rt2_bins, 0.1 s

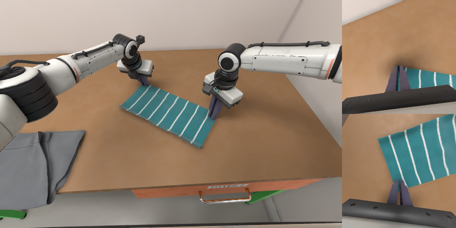R 522 -176 815, 0 0 -100, 85 52 0, 7. L 715 111 818, 38 -10 -92, -25 -97 0, 7. Base. Head -1 53. Camera 143 -2 1323, 61 -1 -79, -2 -100 0

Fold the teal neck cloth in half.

0 128 128 138 128 129 128 234 128 128 138 127 128 127 234 128 128 128 128 128
